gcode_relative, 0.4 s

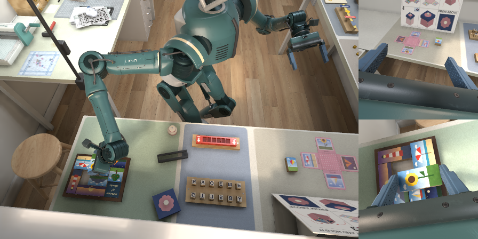R -72 -680 85, -57 -34 -75, -52 85 1, 78. L 446 131 254, 68 -65 -34, -73 -64 -22, 110. Base. Camera 389 -701 907, -31 40 -86, 81 58 -2

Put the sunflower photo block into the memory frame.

T1 G91 G1 X-5.8 Y-3.4 Z-10.7 A0.2 B0.0 C-0.6 S70.2
